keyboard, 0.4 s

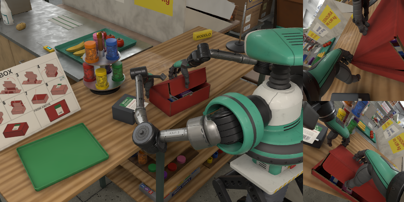R 124 799 1293, -5 100 4, -70 -7 71, 83, tips 15 -4 124, 21 94 125, 4 93 125, -12 89 122, -28 91 109. L -18 860 1298, 3 99 14, -19 14 -97, 50, tips 15 -14 124, 21 -80 126, 4 -79 125, -13 -80 121, -27 -81 110. Base. Camera 1820, 0 58 82, 100 1 0

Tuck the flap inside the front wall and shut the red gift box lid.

R> d2 f8 i3 j3 x15 thumb 0 -2 -1 index -1 1 0 L> x2
